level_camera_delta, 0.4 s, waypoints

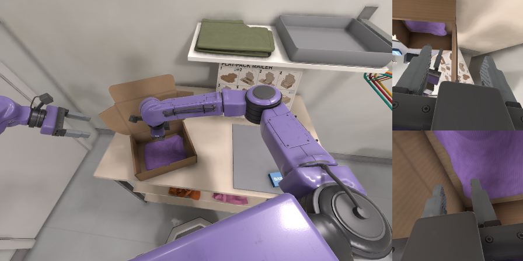R -161 574 398, -9 97 24, 10 24 -96, 36. L -434 479 370, 65 70 28, -30 -10 95, 70. Base. Head -20 54. Camera 1470, 0 81 59, 100 0 0

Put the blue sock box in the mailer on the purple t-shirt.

R511497497498508500500 L500501500 B500500500 E499500
